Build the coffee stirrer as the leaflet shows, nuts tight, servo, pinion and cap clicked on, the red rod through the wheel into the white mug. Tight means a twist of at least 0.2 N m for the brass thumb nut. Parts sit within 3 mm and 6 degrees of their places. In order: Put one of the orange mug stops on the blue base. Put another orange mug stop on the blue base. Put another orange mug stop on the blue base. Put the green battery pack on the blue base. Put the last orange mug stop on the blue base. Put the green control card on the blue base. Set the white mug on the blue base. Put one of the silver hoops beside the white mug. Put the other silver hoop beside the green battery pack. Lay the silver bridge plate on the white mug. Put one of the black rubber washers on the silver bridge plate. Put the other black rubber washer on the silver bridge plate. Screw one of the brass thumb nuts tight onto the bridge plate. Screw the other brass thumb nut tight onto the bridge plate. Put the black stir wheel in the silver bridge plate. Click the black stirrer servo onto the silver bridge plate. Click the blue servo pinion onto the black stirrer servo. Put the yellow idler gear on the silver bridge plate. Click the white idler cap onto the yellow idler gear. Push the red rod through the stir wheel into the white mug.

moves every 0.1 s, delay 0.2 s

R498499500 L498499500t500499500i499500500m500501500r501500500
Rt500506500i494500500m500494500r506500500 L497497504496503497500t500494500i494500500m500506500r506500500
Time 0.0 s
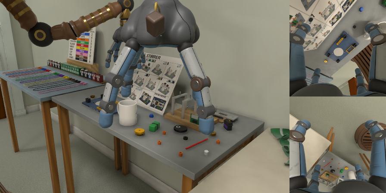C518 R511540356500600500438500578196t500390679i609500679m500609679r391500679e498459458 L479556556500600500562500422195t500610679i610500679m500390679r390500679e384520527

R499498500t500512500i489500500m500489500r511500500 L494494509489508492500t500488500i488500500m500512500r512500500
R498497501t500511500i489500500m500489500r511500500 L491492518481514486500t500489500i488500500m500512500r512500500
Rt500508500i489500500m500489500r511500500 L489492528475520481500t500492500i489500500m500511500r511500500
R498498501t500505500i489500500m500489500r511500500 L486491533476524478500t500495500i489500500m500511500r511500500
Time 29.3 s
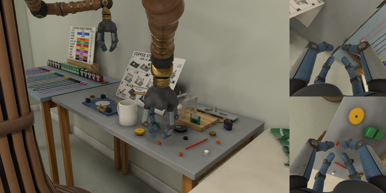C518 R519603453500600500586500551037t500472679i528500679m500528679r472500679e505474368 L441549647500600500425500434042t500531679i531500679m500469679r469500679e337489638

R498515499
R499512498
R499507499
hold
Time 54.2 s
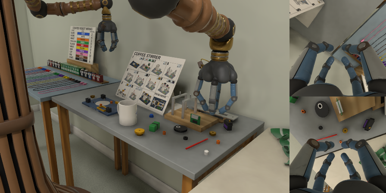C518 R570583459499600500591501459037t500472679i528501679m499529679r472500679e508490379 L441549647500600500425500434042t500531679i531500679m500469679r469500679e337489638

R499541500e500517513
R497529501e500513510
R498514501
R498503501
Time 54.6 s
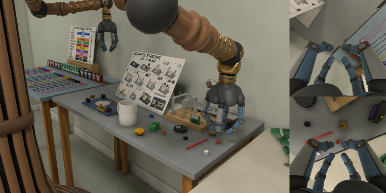C518 R575602455499600500589501455037t500472679i528501679m499529679r472500679e507498384 L441549647500600500425500434042t500531679i531500679m500469679r469500679e337489638

hold
hold
hold
hold
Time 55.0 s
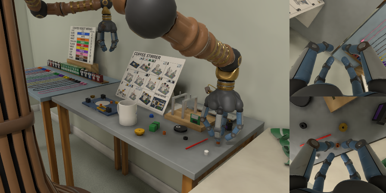C518 R575606455500600500589500455037t500472679i528501679m499529679r472500679e506499385 L441549647500600500425500434042t500531679i531500679m500469679r469500679e337489638

R498499501
hold
R498499501
hold
hold
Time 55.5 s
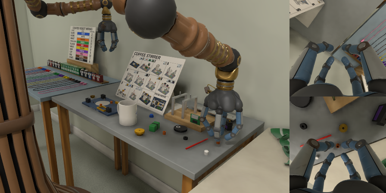C518 R575606455500600500589500455037t500472679i528501679m499529679r472500679e506499385 L441549647500600500425500434042t500531679i531500679m500469679r469500679e337489638

hold
R499506501t500505500i494499500m501494500r505500500
R499512501501500500500
R499514501t500505500i494500500m500494500r505500500
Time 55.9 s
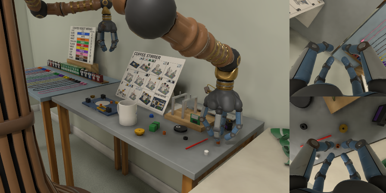C518 R575606455500600500589500455037t500472679i528501679m499529679r472500679e506500385 L441549647500600500425500434042t500531679i531500679m500469679r469500679e337489638

R499512501t500505500i494500499m500494499r505500500
R498507501t500505500i494500499m500494499r505500500
Rt500505500i495500500m500495500r505500500
Rt500505500i495500500m500496500r505499500
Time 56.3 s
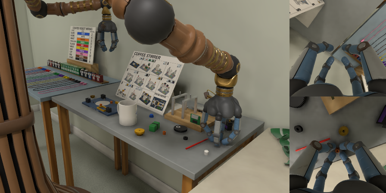C518 R575612456500600500589500455021t500480679i520500679m500520679r479500679e506503387 L441549647500600500425500434042t500531679i531500679m500469679r469500679e337489638

R499502500t500505500i495500500m500496500r505499500
Rt500505500i495500500m500495500r505500500
Rt500501500i495500500m500495500r502500500
Rt500503498i495500497m500495497r505500497
